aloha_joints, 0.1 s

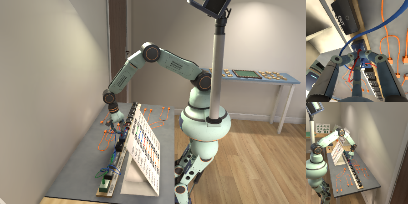R joints -17 52 86 0 53 68, 467 159 80, -27 -6 -96, 62 -78 -12, 5, tips 0 -7 147, 13 7 146, -8 5 146. Torso joints 313. Base. Camera 201 1372 843, 6 -91 -41, -100 -8 4
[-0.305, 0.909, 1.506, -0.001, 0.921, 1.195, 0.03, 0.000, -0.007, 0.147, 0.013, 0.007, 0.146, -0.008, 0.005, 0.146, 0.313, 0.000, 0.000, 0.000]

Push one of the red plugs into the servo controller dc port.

[-0.308, 0.886, 1.561, -0.007, 0.838, 1.202, 0.00, 0.000, -0.004, 0.145, 0.010, 0.006, 0.145, -0.004, 0.002, 0.145, 0.313, 0.000, 0.000, 0.000]
